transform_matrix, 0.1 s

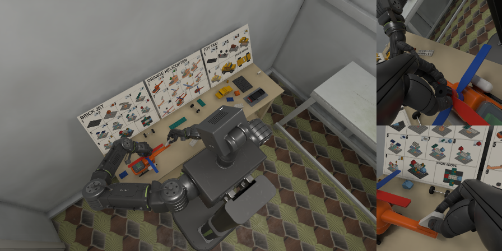R 419 13 113, 0 64 -77, 100 1 0, 0, tips 13 29 104, 14 46 106, 6 38 52, -9 36 47, -18 35 43. L 417 174 148, 4 2 -100, 35 94 4, 18, tips 14 -24 104, 20 -54 105, 5 -55 105, -8 -35 48, -18 -35 43. Base. Camera -81 292 1404, 35 -30 -89, -61 -79 2
right matrix: -0.008 1.000 -0.003 0.419 0.767 0.008 0.642 0.013 0.642 0.003 -0.767 0.113; gripper: 0.000; thumb: 0.013 0.029 0.104; index: 0.014 0.046 0.106; middle: 0.006 0.038 0.052; ring: -0.009 0.036 0.047; little: -0.018 0.035 0.043
left matrix: -0.937 0.348 0.040 0.417 0.349 0.937 0.024 0.174 -0.029 0.037 -0.999 0.148; gripper: 0.018; thumb: 0.014 -0.024 0.104; index: 0.020 -0.054 0.105; middle: 0.005 -0.055 0.105; ring: -0.008 -0.035 0.048; little: -0.018 -0.035 0.043
base: 0.000 0.000 0.000

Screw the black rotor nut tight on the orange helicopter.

right matrix: -0.008 1.000 -0.004 0.419 0.767 0.009 0.642 0.012 0.642 0.003 -0.767 0.113; thumb: 0.013 0.041 0.100; index: 0.015 0.035 0.101; little: -0.018 0.035 0.042
left matrix: -0.871 0.490 0.034 0.417 0.491 0.871 0.014 0.173 -0.023 0.029 -0.999 0.151; gripper: 0.019; thumb: 0.014 -0.023 0.104; index: 0.020 -0.055 0.105; middle: 0.006 -0.055 0.105; ring: -0.008 -0.034 0.049; little: -0.018 -0.034 0.043
